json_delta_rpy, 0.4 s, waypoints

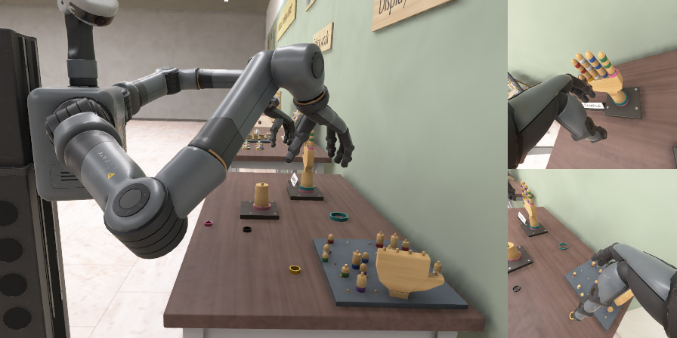R 539 -260 1006, -9 32 -94, 98 22 -2, 96, tips 17 -13 122, 29 106 123, 6 107 125, -18 107 121. L 659 296 942, 0 -1 -100, -93 -38 0, 67, tips 17 -4 123, 27 -88 124, 6 -88 125, -16 -88 121. Base. Camera 223 -974 1156, 24 94 -23, 97 -25 3

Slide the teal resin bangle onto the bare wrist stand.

{"right": {"position": {"x": 42.6, "y": 145.9, "z": -13.3}, "rotation": {"roll": -0.6, "pitch": 3.9, "yaw": 3.8}}, "left": {"position": {"x": 0.0, "y": 0.1, "z": 0.0}, "rotation": {"roll": -0.1, "pitch": 0.0, "yaw": 0.0}, "index": {"index_x": 0.4, "index_y": -0.2, "index_z": 0.0}, "middle": {"middle_x": 0.0, "middle_y": 0.7, "middle_z": 0.0}, "ring": {"ring_x": 0.2, "ring_y": -0.2, "ring_z": 0.0}}}
